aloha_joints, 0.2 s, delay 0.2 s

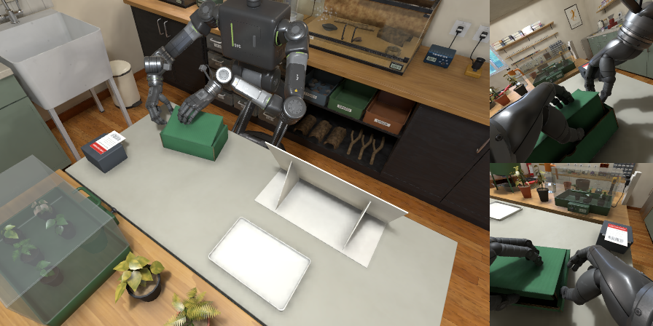R joints 46 36 -36 106 52 -71 54, 533 -113 892, -5 54 -84, 100 1 -5, 41, tips 15 19 124, 23 74 125, 6 75 125, -10 40 66, -22 39 59. L joints 58 24 -66 117 14 -75 72, 497 -32 908, 29 -31 -91, -93 14 -35, 60, tips 15 -10 125, 21 -83 125, 4 -87 126, -13 -83 122, -27 -80 109. Torso joints 249. Base. Camera 1176 644 1660, -58 -34 -75, -52 86 1
[1.012, 0.418, -1.149, 2.043, 0.237, -1.317, 1.256, 0.62, 0.015, -0.010, 0.125, 0.021, -0.083, 0.125, 0.004, -0.087, 0.126, -0.013, -0.083, 0.122, -0.027, -0.080, 0.109, 0.804, 0.633, -0.626, 1.850, 0.903, -1.233, 0.950, 0.42, 0.015, 0.019, 0.124, 0.023, 0.074, 0.125, 0.006, 0.075, 0.125, -0.010, 0.040, 0.066, -0.022, 0.039, 0.059, 0.249, 0.000, 0.000, 0.000]

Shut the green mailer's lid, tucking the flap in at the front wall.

[1.035, 0.414, -1.149, 2.035, 0.297, -1.346, 1.226, 0.58, 0.015, -0.011, 0.125, 0.021, -0.082, 0.125, 0.004, -0.085, 0.125, -0.013, -0.082, 0.122, -0.027, -0.080, 0.109, 0.785, 0.628, -0.636, 1.856, 0.873, -1.217, 0.959, 0.42, 0.013, 0.019, 0.124, 0.023, 0.074, 0.125, 0.006, 0.075, 0.125, -0.010, 0.040, 0.066, -0.021, 0.039, 0.060, 0.248, 0.000, 0.000, 0.000]
